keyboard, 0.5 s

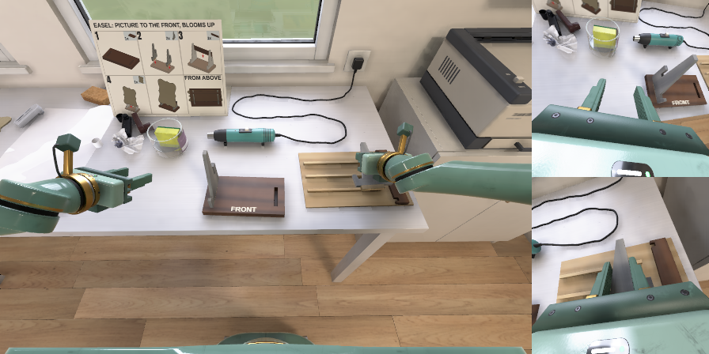R 285 512 443, -5 63 77, 100 2 4, 31. L -296 433 317, 20 65 74, 97 0 -26, 51. Base. Head 0 54. Camera 583, 0 81 59, 100 0 0

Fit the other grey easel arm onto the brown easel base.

R> a83 r38 s35 i10 q11 j11 x10 L> d63 r36 w4 k10 e4 l8 x3
